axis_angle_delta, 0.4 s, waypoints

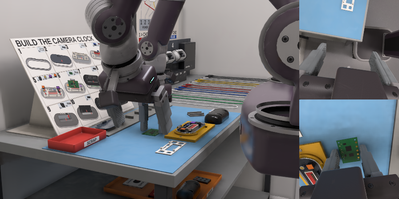R 428 -232 798, 0 0 -100, 99 -11 0, 46. L 337 77 900, -5 -50 -87, -99 11 -1, 94. Base. Camera 71 734 1089, 35 -92 -20, -93 -35 0

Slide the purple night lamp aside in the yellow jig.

right position: -0.7 -0.6 3.4; rotation: -0.01 0.21 -0.98 7.5
left position: -0.1 0.0 0.0; rotation: -0.05 -1.00 0.05 0.1
